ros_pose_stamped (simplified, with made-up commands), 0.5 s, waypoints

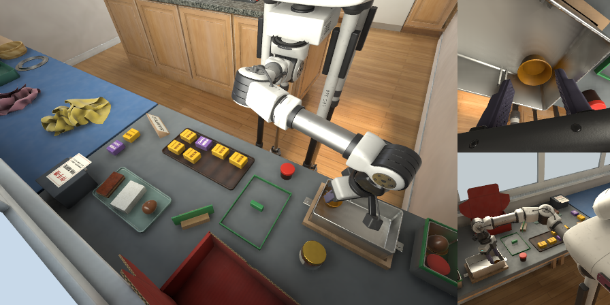R 628 345 915, -21 -20 -96, 67 -74 1, 54. Base. Camera 1029 302 1470, -51 -41 -75, -56 82 -7
pose: {position: {x: 0.6279, y: 0.3448, z: 0.9152}, orientation: {x: 0.924, y: 0.355, z: -0.134, w: 0.055}}
gripper: {position: 0.0535}
base: {forward: 0.0000, left: 0.0000, turn_left: 0.000}

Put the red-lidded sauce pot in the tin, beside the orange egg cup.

pose: {position: {x: 0.6235, y: 0.3318, z: 0.9567}, orientation: {x: 0.948, y: 0.298, z: -0.108, w: 0.039}}
